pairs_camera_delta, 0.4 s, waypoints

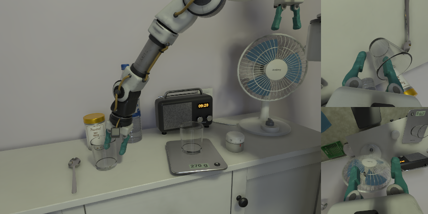R 408 -263 671, 6 96 26, -96 12 -25, 72. L -146 129 665, -25 91 33, -94 -31 16, 38. Camera 360, -5 -96 -26

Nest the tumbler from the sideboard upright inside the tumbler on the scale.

R: position x=+0 y=+0 z=+0 rotation rx=+0.0 ry=+0.0 rz=+0.1 | L: position x=+0 y=+0 z=+0 rotation rx=-0.1 ry=-0.5 rz=-0.2 grip=-38
